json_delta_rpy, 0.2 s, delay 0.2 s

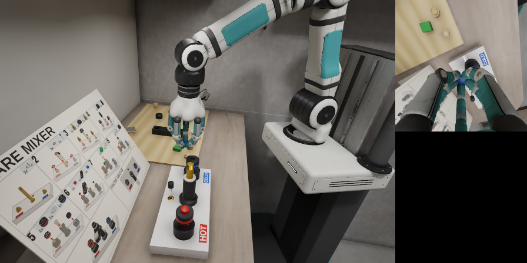R 497 67 138, 1 -1 -100, 9 100 -1, 14, tips 0 -15 147, 15 -5 147, 9 13 147, -9 12 147, -14 -5 146. Base. Camera 577 654 501, -17 -86 -48, -99 15 7

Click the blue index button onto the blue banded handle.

{"arm": {"position": {"x": -3.4, "y": 4.7, "z": -5.8}, "rotation": {"roll": 0.0, "pitch": 0.2, "yaw": -0.2}, "grip": 0.00}}
